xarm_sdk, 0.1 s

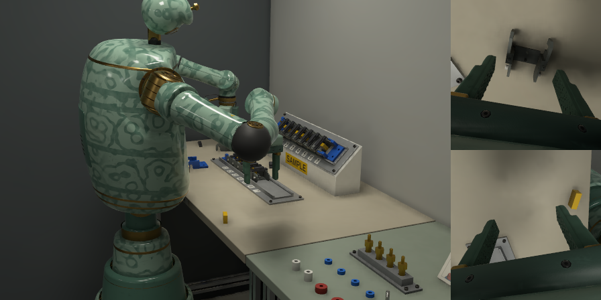R 327 -219 133, 1 1 -100, -98 -19 -1, 76. L 375 523 61, -2 0 -100, 39 92 -1, 76. Base. Camera -117 -1941 727, 19 94 -28, 98 -19 0
right.set_servo_cartesian([326.9, -219.4, 132.9, -179.4, 0.2, -79.1])
right.set_gripper_position(586)
left.set_servo_cartesian([375.4, 522.8, 60.5, -179.4, -1.0, 157.2])
left.set_gripper_position(586)
base.move(0.0, 0.0, 0.0)

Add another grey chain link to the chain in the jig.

right.set_servo_cartesian([327.2, -219.4, 132.7, -179.5, 0.2, -79.1])
left.set_servo_cartesian([375.8, 522.9, 38.1, -179.4, -1.0, 157.0])
